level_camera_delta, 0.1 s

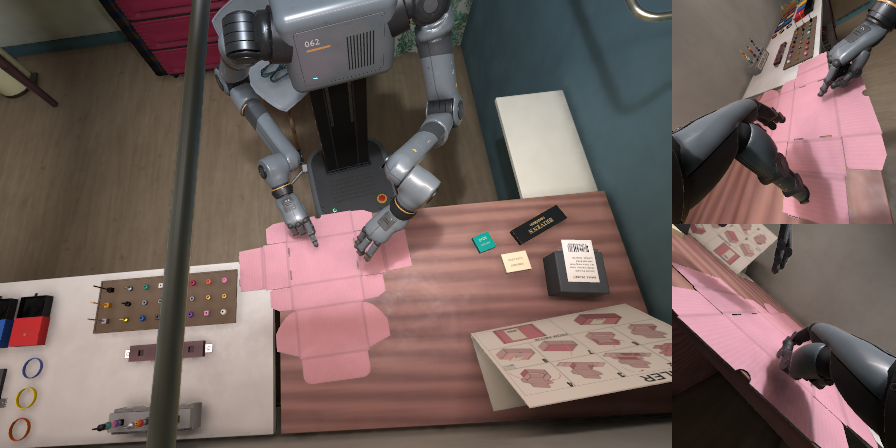R -194 1047 361, 16 92 -36, 34 -39 -86, 0, tips 35 77 94, 29 107 123, 6 40 65, -13 38 60. L 20 933 305, -2 100 0, 80 1 60, 96, tips 17 13 122, 29 -106 123, 6 -107 125, -18 -107 121. Base. Camera 1858, -9 94 34, 100 10 0

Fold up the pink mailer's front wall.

R500500500500500500500t500500500i501504498m500500500r500500500 L486516492499518500500 B500500500
